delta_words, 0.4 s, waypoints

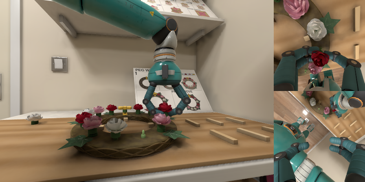R 108 -188 135, 0 100 -1, 59 1 81, 49, tips 0 -33 130, 12 32 131, -12 32 131. L 76 69 286, 0 100 0, 98 0 -20, 9, tips 0 17 130, 12 -8 130, -12 -8 131. Base. Head -9 0. Camera 980, 0 0 100, 100 0 0

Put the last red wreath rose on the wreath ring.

R right 0 open 1t500500500i500500500m500501500 L down 15 away 1 tipaway 0 close 2t500499500i500500500m500503499 B500500500
